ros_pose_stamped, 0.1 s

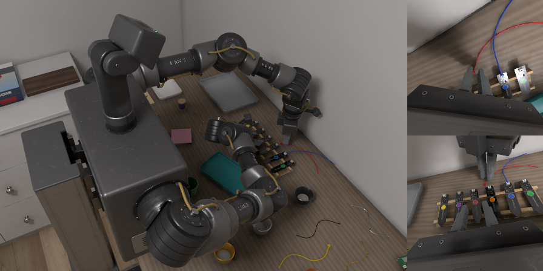R 534 162 48, 79 7 -60, 8 -100 0, 33. L 647 123 32, -1 1 -100, -62 -79 0, 13. Base. Camera -58 -651 1075, 30 63 -71, 90 -44 -1
right_pose: {position: {x: 0.5343, y: 0.1618, z: 0.0482}, orientation: {x: -0.894, y: -0.038, z: -0.445, w: 0.018}}
right_gripper: {position: 0.0328}
left_pose: {position: {x: 0.6470, y: 0.1231, z: 0.0316}, orientation: {x: -0.945, y: 0.326, z: 0.007, w: 0.001}}
left_gripper: {position: 0.0128}
base: {forward: 0.0000, left: 0.0000, turn_left: 0.000}

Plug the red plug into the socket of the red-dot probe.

right_pose: {position: {x: 0.5345, y: 0.1621, z: 0.0481}, orientation: {x: -0.895, y: -0.038, z: -0.445, w: 0.018}}
left_pose: {position: {x: 0.6460, y: 0.1252, z: 0.0181}, orientation: {x: -0.945, y: 0.326, z: 0.005, w: 0.001}}
